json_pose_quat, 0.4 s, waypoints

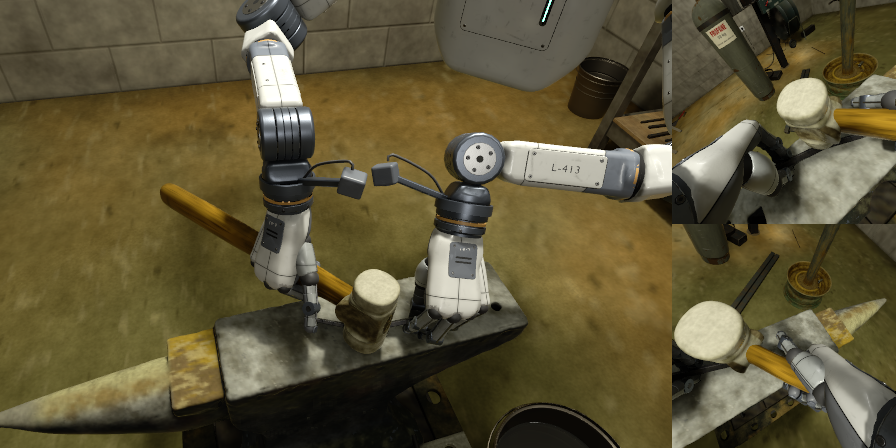R 497 -82 12, -35 34 -87, 91 -11 -41, 0, tips 65 97 78, 21 31 75, 5 29 62, -11 29 56, -27 33 62. L 483 52 13, 6 -17 -98, -85 -52 4, 0, tips 15 -38 122, 23 -49 125, 6 -47 122, -10 -43 56, -22 -42 51. Camera 850 94 539, -64 -29 -71, -47 88 6
{"right": {"position": [0.497, -0.082, 0.012], "rotation": [0.251, -0.746, -0.616, 0.027], "gripper": 0.000, "thumb": [0.065, 0.097, 0.078], "index": [0.021, 0.031, 0.075], "middle": [0.005, 0.029, 0.062], "ring": [-0.011, 0.029, 0.056], "little": [-0.027, 0.033, 0.062]}, "left": {"position": [0.483, 0.052, 0.013], "rotation": [0.062, 0.870, -0.484, 0.068], "gripper": 0.000, "thumb": [0.015, -0.038, 0.122], "index": [0.023, -0.049, 0.125], "middle": [0.006, -0.047, 0.122], "ring": [-0.010, -0.043, 0.056], "little": [-0.022, -0.042, 0.051]}}

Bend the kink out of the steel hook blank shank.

{"right": {"position": [0.492, -0.085, 0.021], "rotation": [0.246, -0.745, -0.619, 0.031], "thumb": [0.064, 0.096, 0.079], "index": [0.022, 0.031, 0.066], "middle": [0.006, 0.033, 0.057], "ring": [-0.012, 0.032, 0.051], "little": [-0.027, 0.034, 0.059]}, "left": {"position": [0.483, 0.051, 0.016], "rotation": [0.062, 0.870, -0.484, 0.071], "thumb": [0.016, -0.049, 0.118], "index": [0.021, -0.039, 0.121], "middle": [0.006, -0.045, 0.122], "ring": [-0.011, -0.043, 0.055]}}
